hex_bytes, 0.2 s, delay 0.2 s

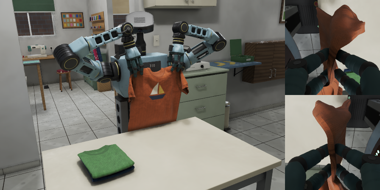R -32 221 1179, 24 97 2, -42 9 90, 0, tips 18 -5 132, 19 9 131, -19 8 132, -19 -4 132. L 166 222 1275, -17 97 -17, 42 -9 -90, 0, tips 18 7 132, 19 -8 133, -19 -6 133, -19 9 133. Base. Camera 548, -1 27 96, 100 4 0

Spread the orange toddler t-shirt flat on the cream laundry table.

8037D280E7F5800802FEF80080080080080080080080080080080080080382E80E800800800FFF8008008008008008008008008008008008007FB800800
